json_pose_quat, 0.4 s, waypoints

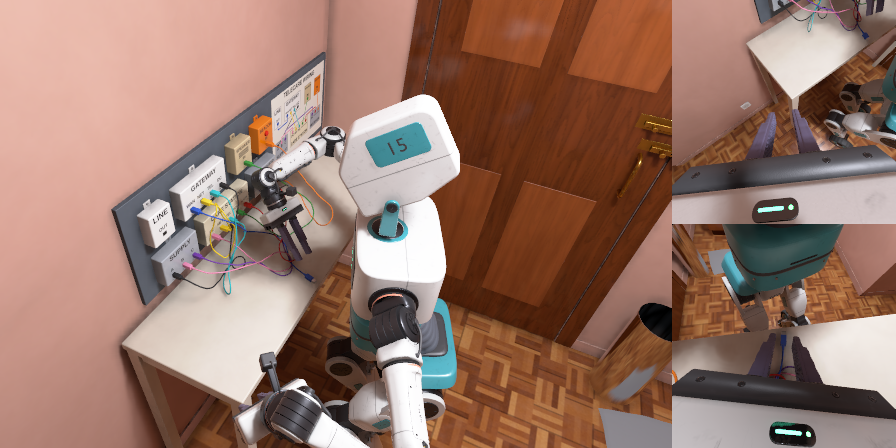R 294 -154 91, -51 40 -77, 61 79 0, 31. L 329 419 234, 38 -45 -81, -77 -64 0, 31. Base. Camera 196 868 1117, 0 -75 -66, -100 -6 6
{"right": {"position": [0.294, -0.154, 0.091], "rotation": [0.323, -0.304, -0.889, -0.112], "gripper": 0.031}, "left": {"position": [0.329, 0.419, 0.234], "rotation": [0.131, 0.862, -0.403, 0.280], "gripper": 0.031}, "base": [0.000, 0.000, 0.000]}

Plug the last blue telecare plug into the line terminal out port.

{"right": {"position": [0.276, -0.136, 0.048], "rotation": [0.329, -0.267, -0.901, -0.093]}}
